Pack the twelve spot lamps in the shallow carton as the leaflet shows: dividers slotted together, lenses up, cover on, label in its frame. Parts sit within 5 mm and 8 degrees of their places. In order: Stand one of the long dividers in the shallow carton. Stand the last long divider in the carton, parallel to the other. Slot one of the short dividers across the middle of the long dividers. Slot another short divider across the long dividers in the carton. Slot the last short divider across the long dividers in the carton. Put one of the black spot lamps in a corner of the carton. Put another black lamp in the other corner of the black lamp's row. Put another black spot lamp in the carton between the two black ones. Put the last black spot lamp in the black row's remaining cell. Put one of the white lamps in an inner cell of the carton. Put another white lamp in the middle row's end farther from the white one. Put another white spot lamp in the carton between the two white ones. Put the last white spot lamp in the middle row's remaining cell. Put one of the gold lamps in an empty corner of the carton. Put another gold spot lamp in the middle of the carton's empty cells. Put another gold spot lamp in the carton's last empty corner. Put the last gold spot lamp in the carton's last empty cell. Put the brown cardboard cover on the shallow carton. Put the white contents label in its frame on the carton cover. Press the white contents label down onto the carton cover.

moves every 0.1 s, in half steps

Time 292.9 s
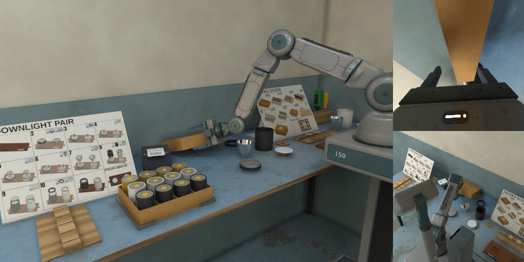C516 R491593549414534539521592467073e582496518

R500500500500500500460
R500500500500500500490
R500500500500500500490
R500500500500500500490
R502498499
R506474492504498501500e501476485
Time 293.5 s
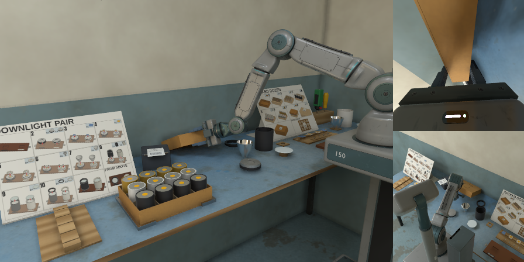C516 R491593549414533539521592468052e582496518

R513442483509498503500
R518408473512498504500
R522394470508500504500
R517392461505500503500
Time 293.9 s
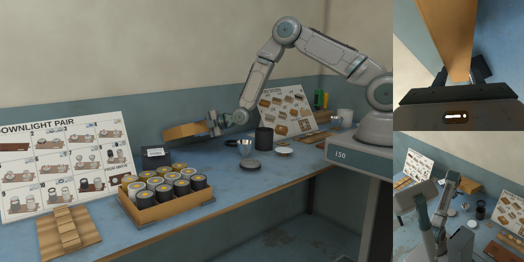C516 R495578544413529540519594473052e586483512

R513400449505500503500
R498428425505500503500
R483460404505502503500
R471488387505502503500
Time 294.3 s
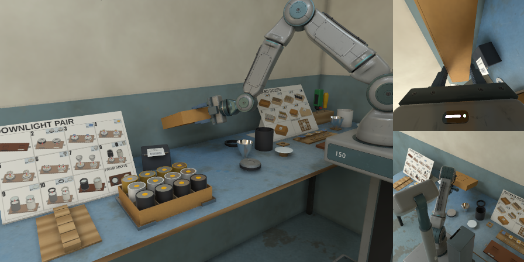C516 R495563530413527541518595475052e589471501

R468498382506502504500
R468504384506500504500
R468506384505500503500
R468510384505500503500
